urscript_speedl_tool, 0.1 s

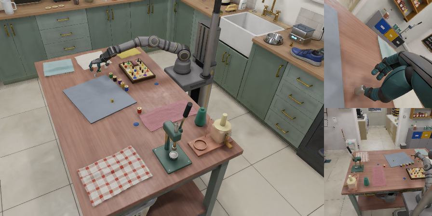R -473 1033 1621, -22 97 2, -97 -22 5, 27, tips 13 20 105, 21 59 106, 5 59 105. Base. Camera 1084, 2 65 76, 100 -4 0

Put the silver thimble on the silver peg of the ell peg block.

speedl(in_tool([0.000, 0.000, 0.000, 0.00, 0.00, 0.00]), a=5)
rq_move(169)
set_thumb([0.000, 0.000, 0.000])
set_index([0.000, 0.000, 0.000])
set_middle([0.000, 0.000, 0.000])
set_base([0.000, 0.000, 0.00])
